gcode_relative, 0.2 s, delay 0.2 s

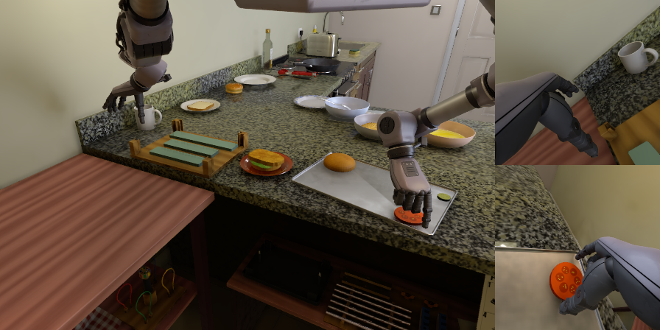R -20 -335 26, -1 0 -100, -92 39 0, 60, tips 15 -3 124, 25 99 126, 5 44 74, -11 40 66, -27 37 59. L 734 152 163, 18 14 -97, -87 -45 -22, 96, tips 15 12 123, 26 -105 124, 5 -106 125, -16 -106 122, -40 -102 103. Base. Camera -383 378 530, 75 -47 -47, -53 -85 -1

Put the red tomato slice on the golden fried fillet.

T1 G91 G1 X-0.4 Y0.1 Z-0.9 A0.0 B0.0 C0.0 S56.1
T1 M100 (thumb) 0.6 -1.6 0.0
T1 M100 (index) -0.2 -3.0 0.0
T1 M100 (middle) 0.0 -0.6 -0.6
T1 M100 (ring) 0.1 0.3 -1.2
T1 M100 (little) -0.1 0.5 0.5
